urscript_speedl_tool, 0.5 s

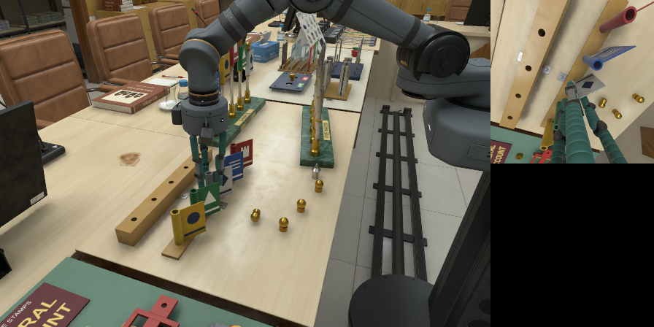R -86 457 687, 0 100 0, 63 0 77, 34. Base. Camera 535, 0 52 86, 100 0 0

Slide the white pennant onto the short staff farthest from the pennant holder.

speedl(in_tool([0.000, 0.000, 0.002, 0.00, 0.00, 0.00]), a=5)
rq_move(227)
set_base([0.000, 0.000, 0.000])
